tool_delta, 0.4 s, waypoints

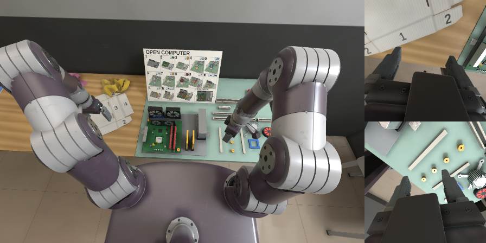R 229 695 314, -1 100 0, 60 1 80, 66. L -401 655 383, 0 100 1, 100 0 -5, 94. Base. Camera 807, 0 88 48, 100 0 0

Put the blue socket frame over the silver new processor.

R420558516499499569500 L500500500500499500500 B500500500
